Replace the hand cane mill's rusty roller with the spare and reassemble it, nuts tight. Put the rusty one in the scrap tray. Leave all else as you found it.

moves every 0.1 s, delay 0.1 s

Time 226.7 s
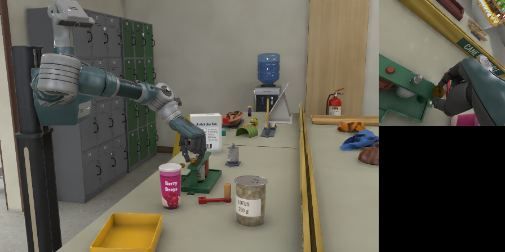C511 R500580528500600500593500463011t515528624i516564626m506544569r490540561l479540555e415511485

R497479502500503500500m500500497r500501497l500501498
R490480502500509500500t501511497i501488497m500500497l500501498
R482489502500515500500t500509498i501490498m500500497
R477501503500517500500t501511497i502488497m500501498r499501498l500501499
R475510503499518500500t500513497i502485496m500501498
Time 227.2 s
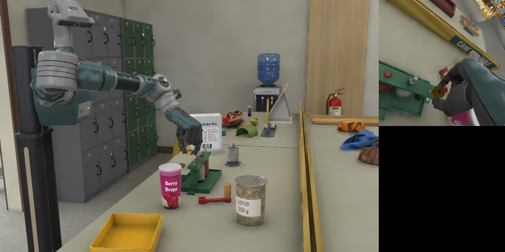C511 R496573529500600500588500452011t516528624i515565626m506544565r491541557l479541552e414509485

R475516503499518500500t501515496i503483495r499501499e505500502
R477517503500518500500t501517495i503482494m500501499r500502499
R478518503500518500500t501516496i503484495
R478519503500518500500t500509498i501490497
R478519503500517500500
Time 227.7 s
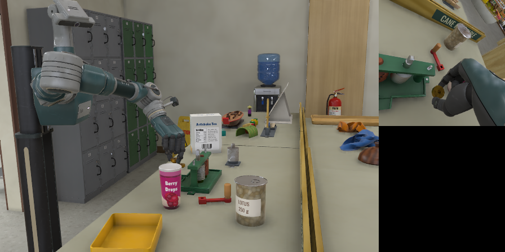C511 R484581529501600500567500426012t515528624i515564626m506545562r490543556l478542551e417510486

R479520503500518500500
R481522503500518501500
R483523503500518501500
R486524503500518500500e516509509
R489525502500517500500
